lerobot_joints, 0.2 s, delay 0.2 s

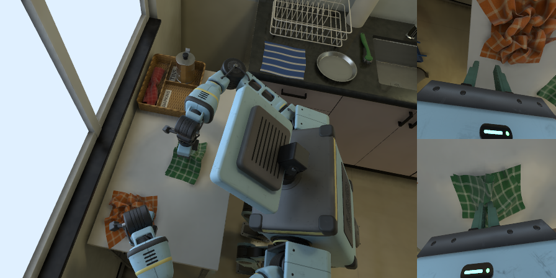R joints 135 34 -94 108 -80 90 -106, 483 -128 77, 1 -1 -100, -1 -100 1, 7. L joints 131 41 -89 96 96 -95 54, 549 217 83, 0 -1 -100, -1 -100 1, 33. Torso joints 311. Base. Camera 368 420 1183, 3 -50 -87, -98 -19 7
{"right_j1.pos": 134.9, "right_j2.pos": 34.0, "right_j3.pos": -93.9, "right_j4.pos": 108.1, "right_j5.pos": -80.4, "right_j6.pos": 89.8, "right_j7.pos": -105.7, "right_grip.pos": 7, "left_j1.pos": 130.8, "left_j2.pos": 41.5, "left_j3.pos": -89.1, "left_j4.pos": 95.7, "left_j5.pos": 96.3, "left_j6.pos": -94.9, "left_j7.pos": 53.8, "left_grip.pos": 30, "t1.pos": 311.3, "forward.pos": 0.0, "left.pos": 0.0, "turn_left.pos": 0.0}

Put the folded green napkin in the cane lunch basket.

{"right_j1.pos": 140.4, "right_j2.pos": 34.0, "right_j3.pos": -91.4, "right_j4.pos": 106.2, "right_j5.pos": -74.6, "right_j6.pos": 94.1, "right_j7.pos": -105.3, "right_grip.pos": 4, "left_j1.pos": 130.9, "left_j2.pos": 41.5, "left_j3.pos": -89.0, "left_j4.pos": 95.7, "left_j5.pos": 96.4, "left_j6.pos": -95.0, "left_j7.pos": 53.8, "left_grip.pos": 31, "t1.pos": 310.5, "forward.pos": 0.0, "left.pos": -0.2, "turn_left.pos": 0.0}
